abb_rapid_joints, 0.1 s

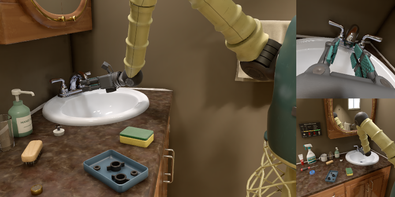R joints 134 12 -48 128 10 58 27, 512 -781 84, 47 -84 -27, -88 -48 -5, 44. Torso joints 507. Camera 1003 316 397, -57 -76 -31, -80 60 1
MoveAbsJ [133.9,12.0,-47.6,128.4,10.0,58.2,27.4], vmax, fine, tool0;
g_MoveTo 43.7;
Set_torso [507.2];

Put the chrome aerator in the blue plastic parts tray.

MoveAbsJ [137.6,20.1,-51.6,128.4,-12.1,70.0,30.6], vmax, fine, tool0;
g_MoveTo 42.4;
